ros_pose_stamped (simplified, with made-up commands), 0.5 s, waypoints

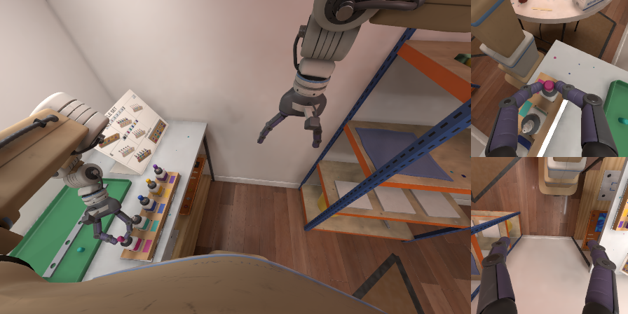R 398 -99 1282, 0 0 -100, 0 100 0, 126, tips 0 -74 146, 0 74 147. L 158 412 1001, -54 -34 -77, -52 85 0, 19, tips 0 17 146, 0 -19 146. Base. Camera 91 10 1590, 61 7 -79, 11 -99 0
right_pose: {position: {x: 0.3984, y: -0.0992, z: 1.2818}, orientation: {x: 0.000, y: -1.000, z: 0.001, w: 0.001}}
right_gripper: {position: 0.1261}
right_thumb: {thumb_x: 0.0000, thumb_y: -0.0744, thumb_z: 0.1461}
right_index: {index_x: 0.0000, index_y: 0.0737, index_z: 0.1467}
left_pose: {position: {x: 0.1584, y: 0.4115, z: 1.0013}, orientation: {x: 0.256, y: -0.905, z: 0.094, w: 0.327}}
left_gripper: {position: 0.0190}
left_thumb: {thumb_x: 0.0000, thumb_y: 0.0170, thumb_z: 0.1455}
left_index: {index_x: 0.0000, index_y: -0.0186, index_z: 0.1461}
base: {forward: 0.0000, left: 0.0000, turn_left: 0.000}

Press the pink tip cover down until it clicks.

right_pose: {position: {x: 0.3984, y: -0.0992, z: 1.2819}, orientation: {x: 0.000, y: -1.000, z: 0.001, w: 0.001}}
right_index: {index_x: 0.0000, index_y: 0.0736, index_z: 0.1468}
left_pose: {position: {x: 0.1584, y: 0.4118, z: 1.0249}, orientation: {x: 0.257, y: -0.908, z: 0.091, w: 0.319}}
left_gripper: {position: 0.0181}
left_thumb: {thumb_x: 0.0000, thumb_y: 0.0160, thumb_z: 0.1455}
left_index: {index_x: 0.0000, index_y: -0.0153, index_z: 0.1463}
